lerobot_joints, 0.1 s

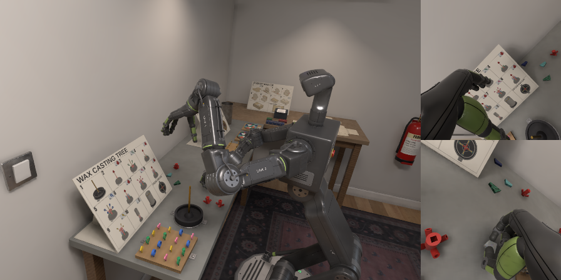R joints 67 -13 -92 85 31 -95 95, 405 185 7, 0 1 -100, 100 1 0, 4, tips 18 32 107, 18 59 109, 6 44 67, -10 41 60, -21 40 54. L joints 83 67 -31 105 77 -110 27, 425 391 360, 1 0 -100, -100 -1 -1, 96, tips 15 12 123, 21 -106 124, 4 -106 125, -13 -107 122, -28 -104 102. Torso joints 418. Base. Camera -108 1107 736, 45 -80 -40, -85 -52 7
{"right_j1.pos": 67.2, "right_j2.pos": -12.5, "right_j3.pos": -91.7, "right_j4.pos": 84.9, "right_j5.pos": 30.6, "right_j6.pos": -94.8, "right_j7.pos": 95.3, "right_grip.pos": 4, "right_thumb_x.pos": 17.8, "right_thumb_y.pos": 32.4, "right_thumb_z.pos": 106.9, "right_index_x.pos": 18.1, "right_index_y.pos": 58.8, "right_index_z.pos": 108.7, "right_middle_x.pos": 6.5, "right_middle_y.pos": 43.7, "right_middle_z.pos": 66.9, "right_ring_x.pos": -9.5, "right_ring_y.pos": 41.0, "right_ring_z.pos": 60.0, "right_little_x.pos": -21.3, "right_little_y.pos": 40.5, "right_little_z.pos": 54.4, "left_j1.pos": 83.4, "left_j2.pos": 66.7, "left_j3.pos": -31.2, "left_j4.pos": 104.6, "left_j5.pos": 77.4, "left_j6.pos": -110.2, "left_j7.pos": 27.1, "left_grip.pos": 100, "left_thumb_x.pos": 15.0, "left_thumb_y.pos": 12.0, "left_thumb_z.pos": 123.1, "left_index_x.pos": 21.1, "left_index_y.pos": -105.7, "left_index_z.pos": 124.2, "left_middle_x.pos": 4.0, "left_middle_y.pos": -106.2, "left_middle_z.pos": 125.3, "left_ring_x.pos": -12.5, "left_ring_y.pos": -106.9, "left_ring_z.pos": 121.5, "left_little_x.pos": -28.1, "left_little_y.pos": -104.4, "left_little_z.pos": 102.2, "t1.pos": 418.4, "forward.pos": 0.0, "left.pos": 0.0, "turn_left.pos": 0.0}

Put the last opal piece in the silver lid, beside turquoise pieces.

{"right_j1.pos": 68.5, "right_j2.pos": -11.8, "right_j3.pos": -88.9, "right_j4.pos": 87.4, "right_j5.pos": 31.7, "right_j6.pos": -100.4, "right_j7.pos": 97.6, "right_grip.pos": 0, "right_thumb_x.pos": 18.9, "right_thumb_y.pos": 41.5, "right_thumb_z.pos": 102.8, "right_index_x.pos": 20.5, "right_index_y.pos": 48.9, "right_index_z.pos": 103.8, "right_middle_x.pos": 6.5, "right_middle_y.pos": 44.7, "right_middle_z.pos": 63.9, "right_ring_x.pos": -10.5, "right_ring_y.pos": 41.9, "right_ring_z.pos": 58.2, "right_little_x.pos": -21.3, "right_little_y.pos": 41.4, "right_little_z.pos": 52.6, "left_j1.pos": 83.5, "left_j2.pos": 66.6, "left_j3.pos": -31.2, "left_j4.pos": 104.6, "left_j5.pos": 77.4, "left_j6.pos": -110.3, "left_j7.pos": 27.2, "left_grip.pos": 100, "left_thumb_x.pos": 15.0, "left_thumb_y.pos": 12.0, "left_thumb_z.pos": 123.1, "left_index_x.pos": 21.1, "left_index_y.pos": -105.6, "left_index_z.pos": 124.2, "left_middle_x.pos": 4.0, "left_middle_y.pos": -106.2, "left_middle_z.pos": 125.3, "left_ring_x.pos": -12.6, "left_ring_y.pos": -106.9, "left_ring_z.pos": 121.5, "left_little_x.pos": -28.2, "left_little_y.pos": -104.4, "left_little_z.pos": 102.2, "t1.pos": 418.4, "forward.pos": 0.0, "left.pos": -0.2, "turn_left.pos": 0.0}
